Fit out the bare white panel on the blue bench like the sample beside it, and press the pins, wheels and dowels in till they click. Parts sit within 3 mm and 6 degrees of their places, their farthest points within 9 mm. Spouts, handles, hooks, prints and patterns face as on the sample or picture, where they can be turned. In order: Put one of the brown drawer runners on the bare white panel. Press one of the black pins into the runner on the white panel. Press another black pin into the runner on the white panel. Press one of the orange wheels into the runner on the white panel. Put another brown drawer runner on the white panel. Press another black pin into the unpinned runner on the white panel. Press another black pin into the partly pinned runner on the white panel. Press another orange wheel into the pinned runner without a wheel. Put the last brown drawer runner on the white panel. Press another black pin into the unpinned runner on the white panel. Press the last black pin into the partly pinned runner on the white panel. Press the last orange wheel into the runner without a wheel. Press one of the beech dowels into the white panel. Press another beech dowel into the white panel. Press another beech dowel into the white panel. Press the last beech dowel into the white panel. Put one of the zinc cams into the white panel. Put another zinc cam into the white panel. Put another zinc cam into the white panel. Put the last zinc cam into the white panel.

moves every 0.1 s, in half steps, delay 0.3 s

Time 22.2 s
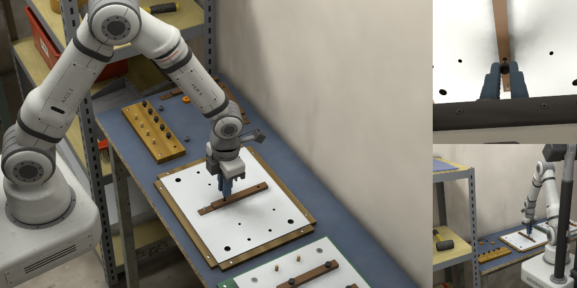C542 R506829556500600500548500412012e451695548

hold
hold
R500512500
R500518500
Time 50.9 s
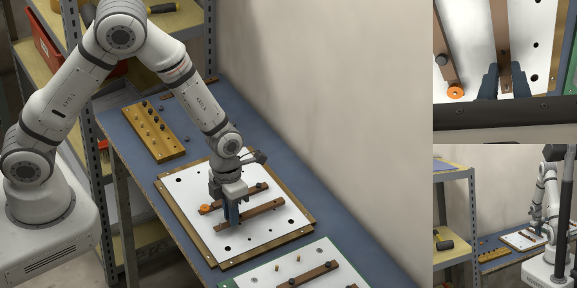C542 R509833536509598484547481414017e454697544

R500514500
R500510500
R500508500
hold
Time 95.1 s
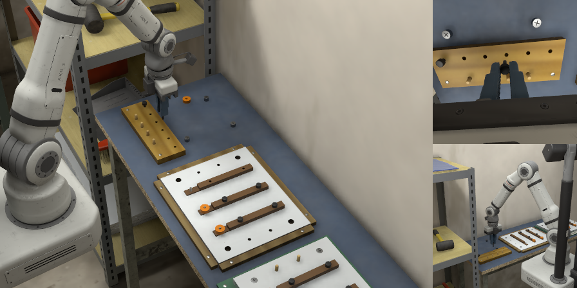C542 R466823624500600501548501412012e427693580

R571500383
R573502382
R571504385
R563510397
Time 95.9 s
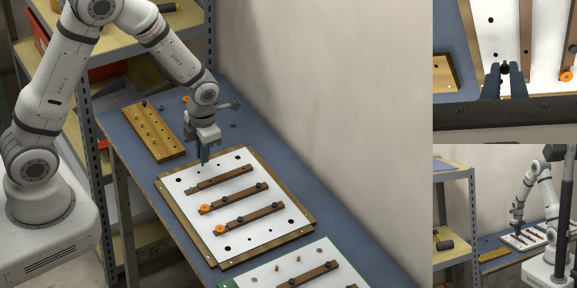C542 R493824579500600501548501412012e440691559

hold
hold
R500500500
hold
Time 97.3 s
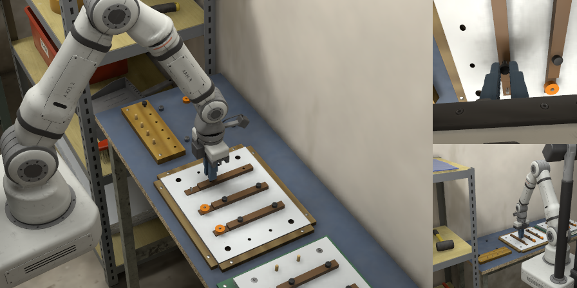C542 R497831573500600500548500412012e448695558

R500518500
R500524500
R500524500
R500518500
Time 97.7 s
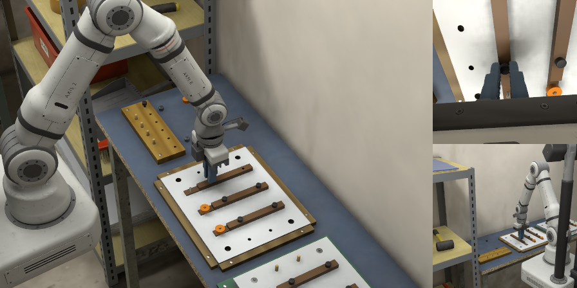C542 R497833573500600500548500412012e449696558

R500514500
R500506500
R500500500
hold
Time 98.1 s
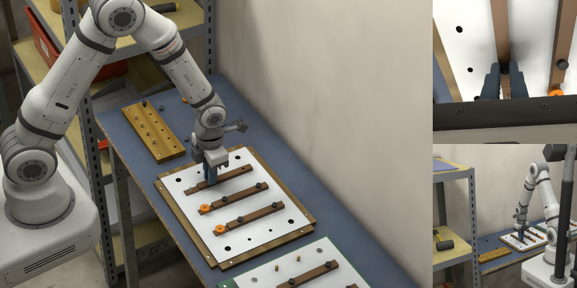C542 R497835573501600500548500412012e451697559

R500498500
hold
hold
R502498500500500500514
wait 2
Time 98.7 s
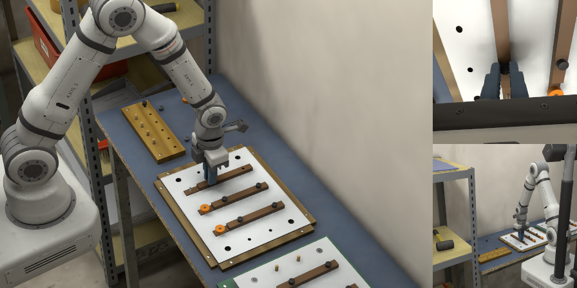C542 R497835573500600500548500412012e450697558

R500498500
hold
hold
R500494500
R500484500
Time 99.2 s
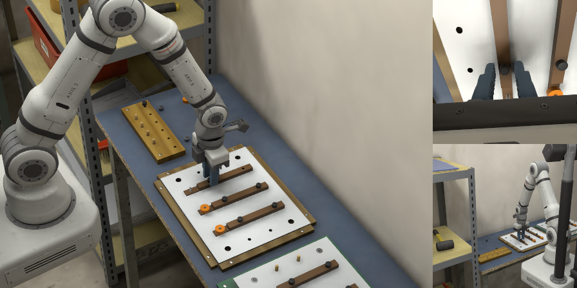C542 R497835573500600500548500412026e450697558

R500472500
R500460500
R494462510
R483476527
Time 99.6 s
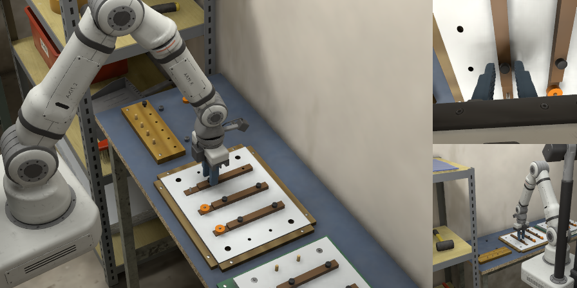C542 R497833573500600500548500412026e449696558

R465492558
R446498589
R431500613
R426500622
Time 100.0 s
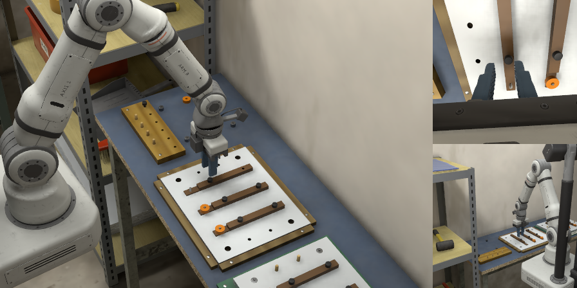C542 R495827575500600500548500412026e444693558

R424500626
R424500626
R424502626
R424500626
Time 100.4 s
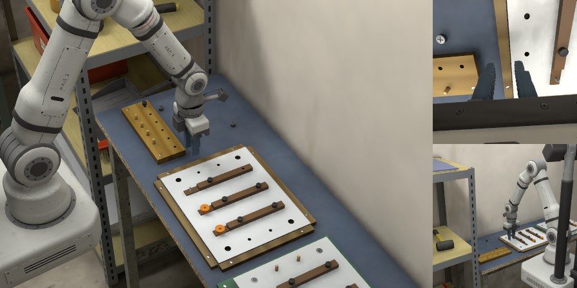C542 R483826596501600499548499412026e437692567

R424500628
R424500628
R428504621
R435506609
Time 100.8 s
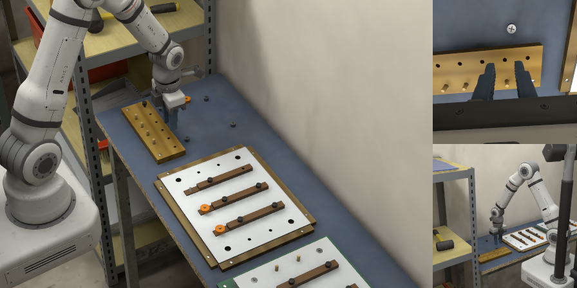C542 R468826621501600499548499412026e430694580

R450506582
R470504549
R487504521
hold
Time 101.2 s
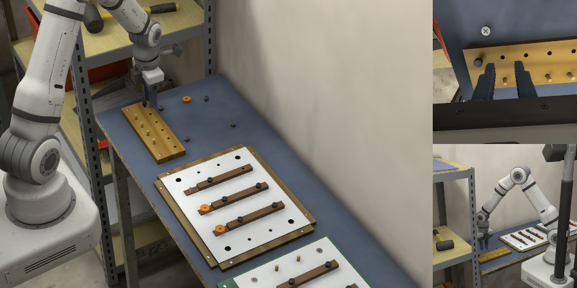C542 R454827646500600499548499412026e424698592

R500500502
hold
hold
R500506500
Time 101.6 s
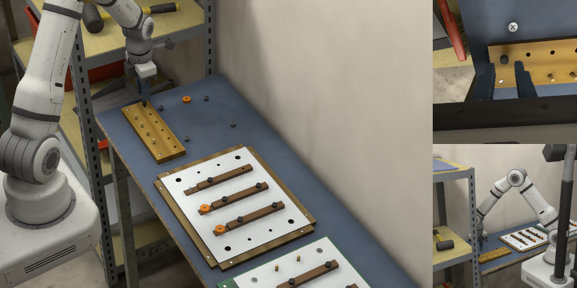C542 R449828652500600500548500412026e422700596

R500514500
R500526500
R500532500
R500528500
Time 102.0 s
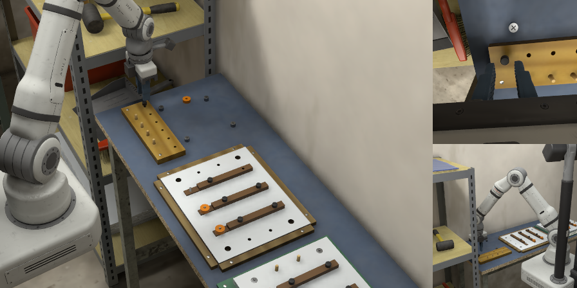C542 R450828652500600500548500412026e422700596

R500520500
hold
hold
hold
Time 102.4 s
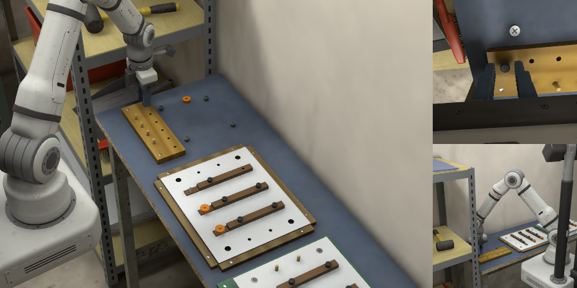C542 R450834653500600500548500412026e424703599

R500500500500500500474
hold
hold
hold
hold
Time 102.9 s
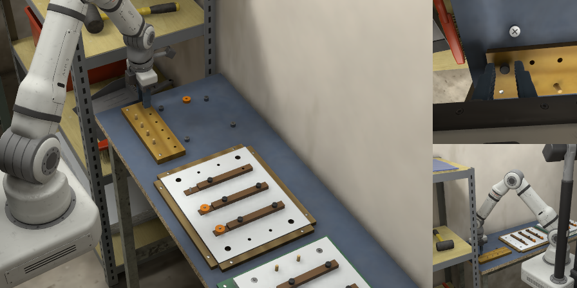C542 R450835652500600500548500412023e424704600

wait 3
R500484500
R502468498
R512448489
R525440475
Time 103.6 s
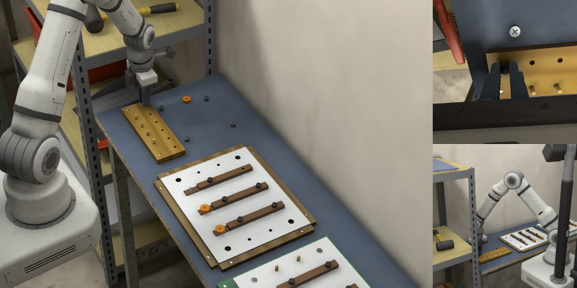C542 R450835652500600500548500412012e424704600

R550450452
R573472429
R590492412
R596498407
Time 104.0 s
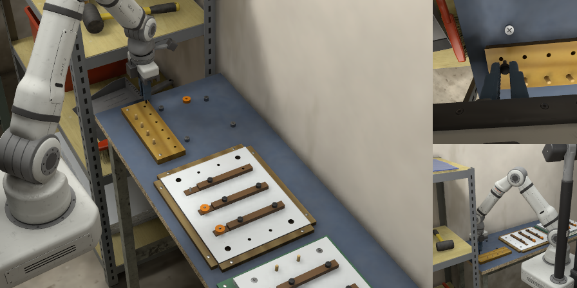C542 R452826650500600500548500412012e423699594

R598500403
R598500405
R598500405
R598500405
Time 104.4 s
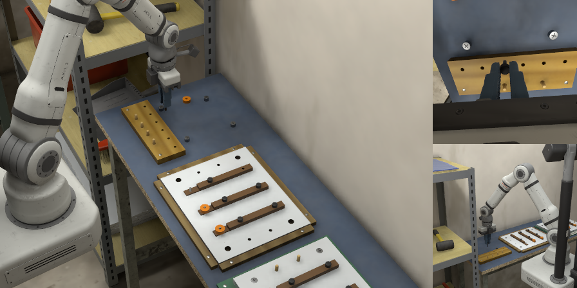C542 R468823634499600500548501412012e430696584

R598500403
R600500403
R600502405
R596504407
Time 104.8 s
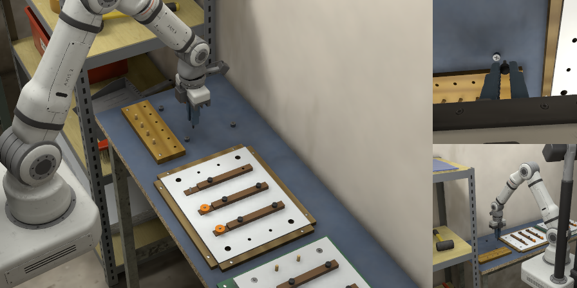C542 R488822615500600500548500412012e439695575

R586510416
R573512431
R546514456
R523510479
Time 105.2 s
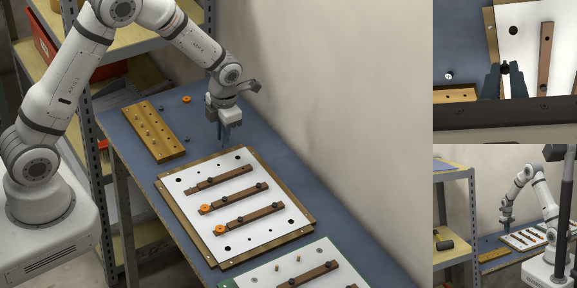C542 R507823595500600500548500412012e449698567

R506506494
hold
R500500500
hold
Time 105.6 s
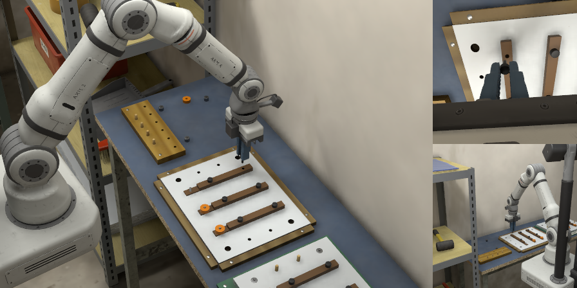C542 R518825585500600500548500412012e455701563

hold
R502508498
R502518498
R502524498
R500524500
R500520500
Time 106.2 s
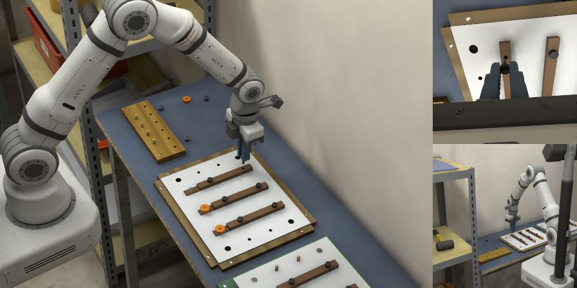C542 R518826585500600500548500412012e456702563

R500518500
R500516500
R498520500
R500522500
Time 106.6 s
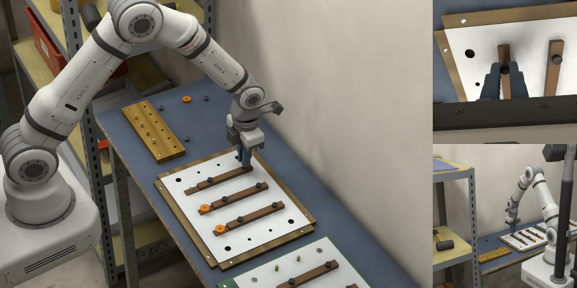C542 R519831585500600500548500412012e458704563

R500520500
R500522500
R500526500
R500528500
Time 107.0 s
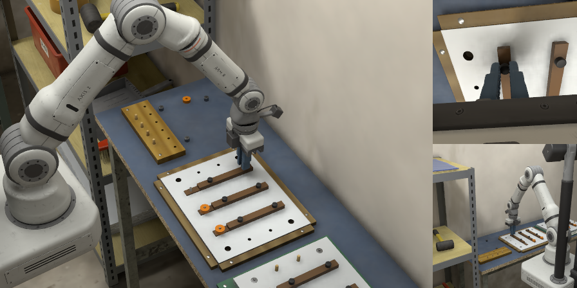C542 R518833585500600500548500412012e460705564

hold
R500510500
R500502500
R500500500
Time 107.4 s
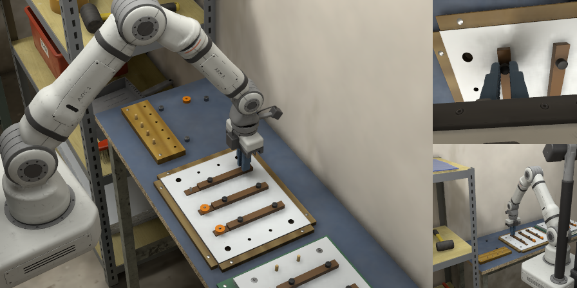C542 R518835585500600500548500412012e461706564

R500498500
hold
hold
hold
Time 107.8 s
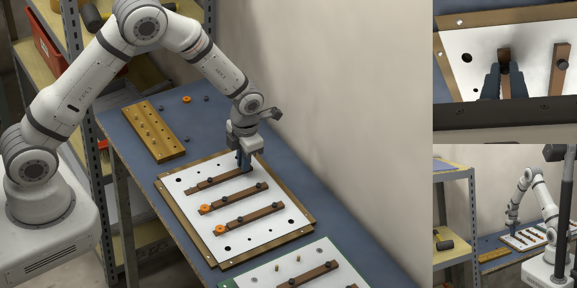C542 R518835585500600500548500412012e460706564

R502498500500500500524
hold
hold
R500498500
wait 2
R498498500
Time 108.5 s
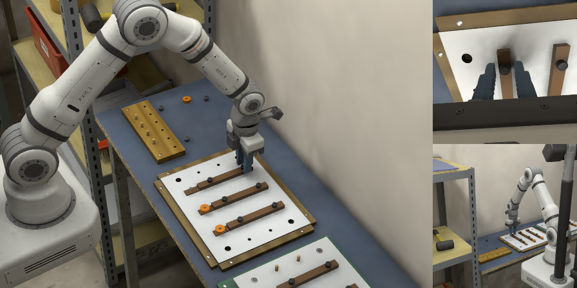C542 R519835585500600500548500412030e460706564

R498490500
R500480500
R500466500
R500460502
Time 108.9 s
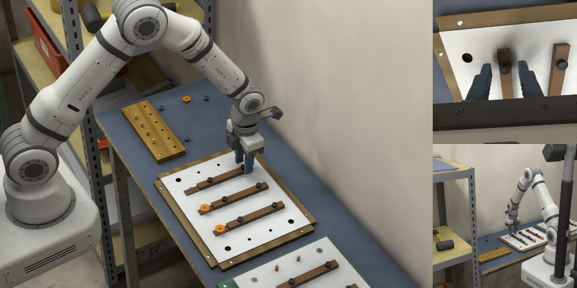C542 R518834585500600500548500412036e460706564

R491468516
R482484537
R463496570
R449500598
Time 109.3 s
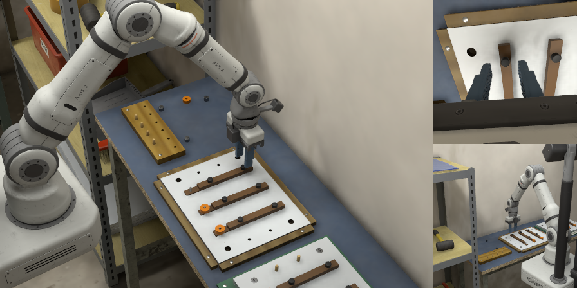C542 R518828585500600500548500412036e457703563

R437498619
R436500625
R436500627
R436500625
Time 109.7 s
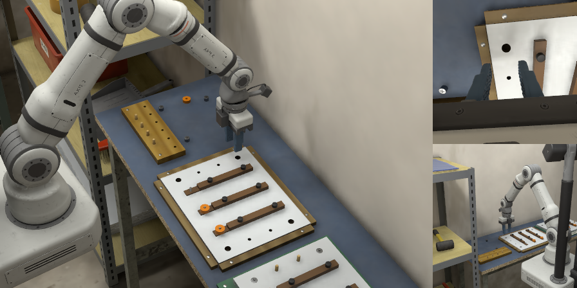C542 R510827601500600499548499412036e453702569

R436500627
R436500627
R434502627
R436508625
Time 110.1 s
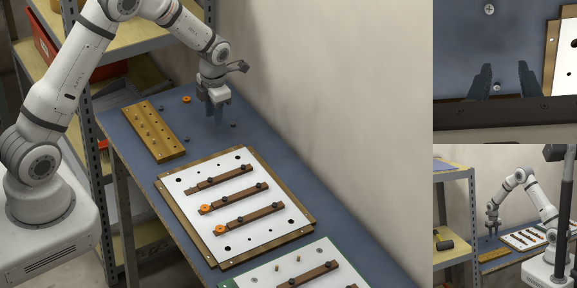C542 R498826626500600499548499412036e447703582

R441522613
R452534594
R469536562
R484526533
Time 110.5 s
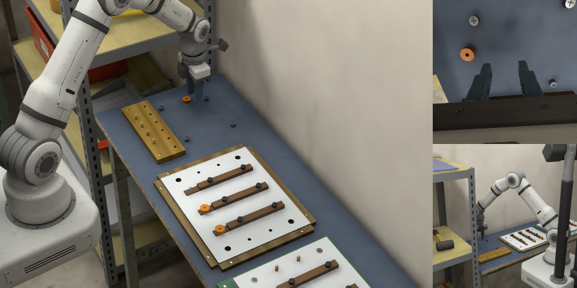C542 R485827652500600499548499412036e441708595

R494514510
hold
hold
hold
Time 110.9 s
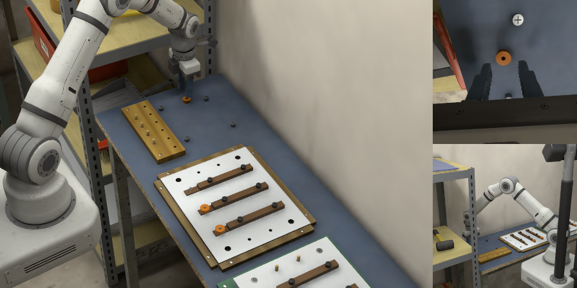C542 R479834663500600499548499412036e438715604

hold
R502506502
R504514502
R504526502
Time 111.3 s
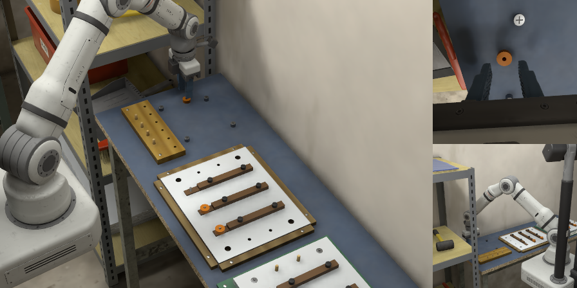C542 R479834663500600500548500412036e439716605

R504532502
R502530502
R500520500
R500510500
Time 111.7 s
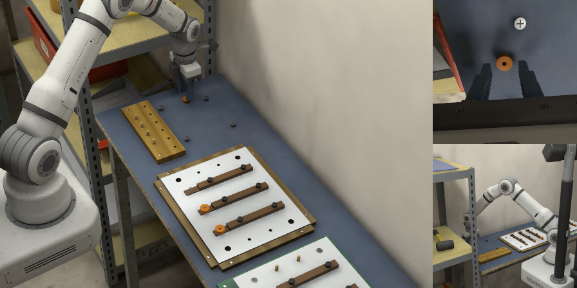C542 R480838664500600500548500412036e440717606

hold
hold
R500498500500500500464
hold
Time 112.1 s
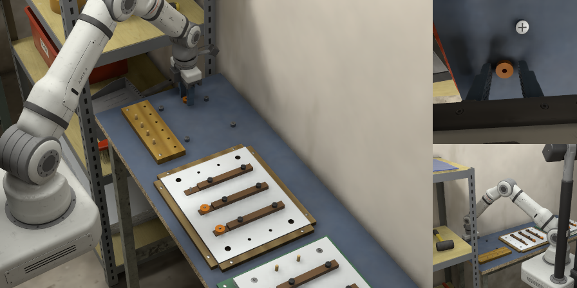C542 R480841664500600500548500412036e441720607

hold
hold
hold
hold
hold
